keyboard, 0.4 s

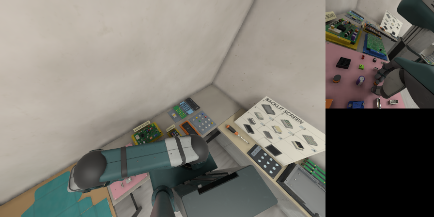R -257 855 30, 2 99 14, 100 -3 6, 20, tips 15 29 124, 24 64 125, 6 65 125. Base. Camera 1684, 0 84 54, 100 0 0

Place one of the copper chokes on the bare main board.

> x10 thumb 0 5 0 index 0 -4 0 middle 0 -5 0
